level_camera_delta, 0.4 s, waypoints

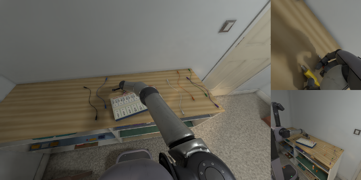R -103 673 525, 0 100 0, -5 0 100, 13, tips 15 21 90, 14 57 91, 6 36 63, -8 34 56. Base. Head -8 52. Camera 675, 0 79 61, 100 0 0

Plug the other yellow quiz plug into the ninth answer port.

R499504500500500500492t499505500i501491500m500500500r501500500 B500500500
